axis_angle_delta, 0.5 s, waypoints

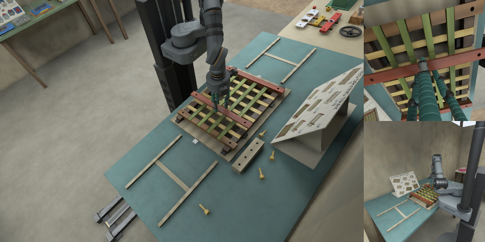R 448 -179 74, -1 1 -100, -87 -50 0, 43. Base. Camera 900 -693 869, -53 33 -78, 70 69 -18

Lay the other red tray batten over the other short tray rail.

position: -0.1 -10.0 -0.8; rotation: -0.47 -0.55 0.69 0.7; gripper: 3.3
